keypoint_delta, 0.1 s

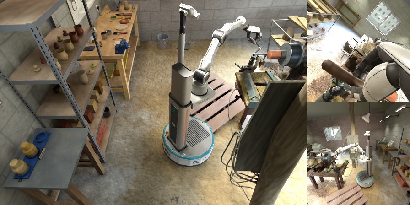R 990 1028 1825, 30 95 -6, 95 -29 7, 26, tips 22 38 177, 30 86 178, 6 85 178, -18 81 172, -39 83 155. Base. Camera 1387, -4 72 69, 100 5 0

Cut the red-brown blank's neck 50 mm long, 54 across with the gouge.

R524513531530492508501496507t499528492i499487496m501489495r501496499
